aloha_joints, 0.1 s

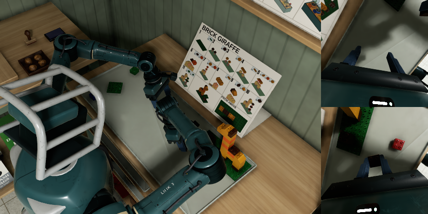R joints 103 1 -109 86 -89 87 -46, 460 12 77, 21 -26 -94, -77 -63 1, 30. L joints 101 55 -105 100 102 -63 -21, 502 212 93, 16 -31 -94, -89 -45 0, 75. Torso joints 337. Base. Camera -1 -532 1140, 35 54 -77, 83 -55 -1
[1.765, 0.953, -1.841, 1.749, 1.785, -1.107, -0.364, 0.69, 1.798, 0.015, -1.895, 1.509, -1.562, 1.515, -0.794, 0.28, 0.337, 0.000, 0.000, 0.000]

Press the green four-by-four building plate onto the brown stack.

[1.767, 1.101, -1.843, 1.811, 1.751, -1.128, -0.345, 0.69, 1.776, -0.035, -1.893, 1.296, -1.513, 1.568, -0.765, 0.00, 0.337, 0.000, 0.000, 0.000]
